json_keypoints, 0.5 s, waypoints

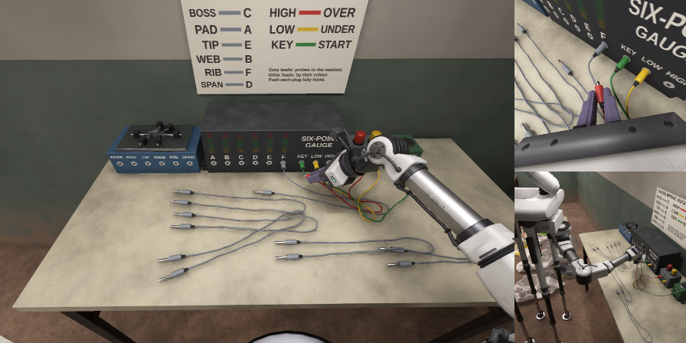R 771 41 875, 21 62 -76, 95 -32 1, 13. Base. Head 20 44. Camera 248 28 1371, 68 24 -69, 34 -94 0
{"arm": {"points": [745.1, -33.1, 965.3, 755.5, 46.4, 874.5, 786.3, 35.9, 874.7]}, "base": [0.0, 0.0, 0.000], "head": [0.342, 0.761]}

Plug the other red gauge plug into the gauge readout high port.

{"arm": {"points": [747.9, -49.4, 960.6, 806.7, 5.3, 870.8, 818.8, -11.1, 871.1]}, "base": [0.2, 0.0, 0.000]}
